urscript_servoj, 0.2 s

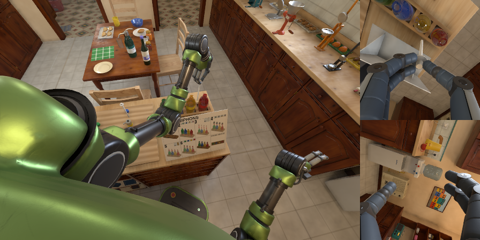R joints 9 -7 122 -34 -92 20, 514 -437 300, 64 -73 -24, 42 7 90, 80, tips 0 -49 146, 12 48 147, -12 48 147. L joints 1 40 90 15 -95 161, 696 201 384, -5 1 -100, 91 -42 -5, 9, tips 0 13 145, 12 -13 146, -12 -14 147. Torso joints 793. Base. Camera 96 31 934, 47 24 -85, 45 -89 0
servoj([0.1512, -0.1146, 2.1227, -0.5969, -1.6121, 0.3407]) # right
rq_move(94) # right
set_thumb([0.000, -0.049, 0.146]) # right
set_index([0.012, 0.048, 0.147]) # right
set_middle([-0.012, 0.048, 0.147]) # right
servoj([0.0111, 0.7004, 1.5636, 0.2675, -1.6575, 2.8086]) # left
rq_move(236) # left
set_thumb([0.000, 0.013, 0.145]) # left
set_index([0.012, -0.013, 0.146]) # left
set_middle([-0.012, -0.014, 0.147]) # left
set_torso([0.793])
set_base([0.000, 0.000, 0.0000])

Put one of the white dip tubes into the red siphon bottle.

servoj([0.1515, -0.1154, 2.1236, -0.5966, -1.6118, 0.3403]) # right
set_thumb([0.000, -0.048, 0.146]) # right
set_index([0.012, 0.049, 0.147]) # right
set_middle([-0.012, 0.049, 0.147]) # right
servoj([-0.0312, 0.8709, 1.3054, 0.2436, -1.5560, 2.8170]) # left
rq_move(255) # left
set_thumb([0.000, 0.003, 0.141]) # left
set_index([0.012, -0.005, 0.143]) # left
set_middle([-0.012, -0.005, 0.143]) # left
set_base([0.000, 0.000, -0.0003])
